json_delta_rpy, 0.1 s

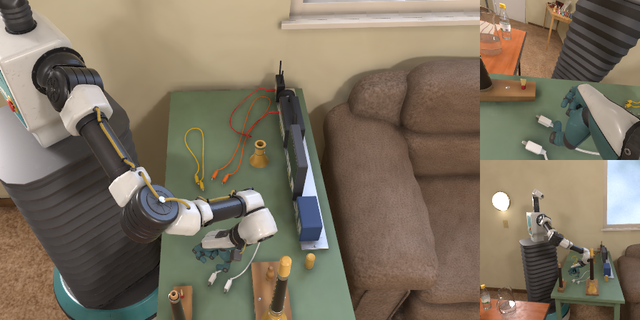R 114 -520 795, -28 -10 -95, -41 91 2, 18, tips 17 24 107, 17 70 108, 6 43 74, -10 40 66, -22 39 59. Base. Camera -209 -996 1922, 43 48 -76, 76 -65 1

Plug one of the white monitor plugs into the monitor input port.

{"arm": {"position": {"x": 0.9, "y": -0.7, "z": 0.4}}}
